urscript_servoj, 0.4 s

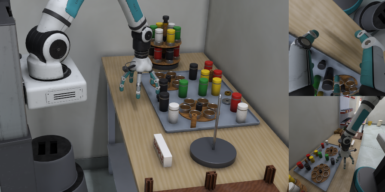R joints -23 32 118 0 29 -40, 476 182 76, 0 0 -100, 46 89 0, 149, tips 0 -84 147, 79 -25 147, 48 67 147, -48 67 147, -79 -25 147. Torso joints 719. Base. Camera -131 -1327 873, 34 82 -46, 93 -37 3
servoj([-0.4101, 0.5661, 2.0679, 0.0060, 0.5094, -0.6922])
rq_move(14)
set_thumb([0.000, -0.084, 0.147])
set_index([0.079, -0.025, 0.147])
set_middle([0.048, 0.067, 0.147])
set_ring([-0.048, 0.067, 0.147])
set_little([-0.079, -0.025, 0.147])
set_torso([0.719])
set_base([0.000, 0.000, 0.0000])

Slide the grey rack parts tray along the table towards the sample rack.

servoj([-0.4106, 0.6866, 2.0477, 0.0047, 0.4015, -0.6907])
rq_move(13)
set_thumb([0.000, -0.083, 0.147])
